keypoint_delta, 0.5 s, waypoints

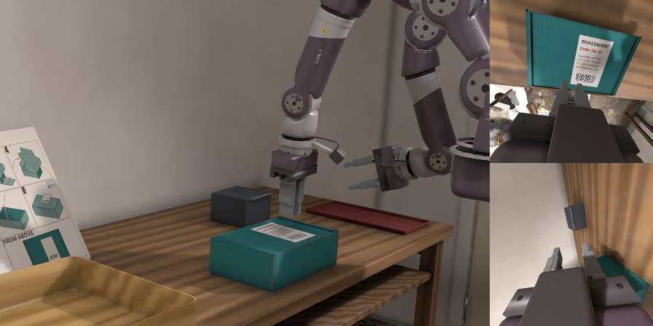R 265 331 1684, -75 33 58, 26 95 -19, 41. L 108 363 1458, -2 99 11, 61 -8 79, 17. Base. Camera 503, 1 18 98, 100 -5 0

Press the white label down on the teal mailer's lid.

R500500500500501499500501499 L424468390517497519488502484 B500500500
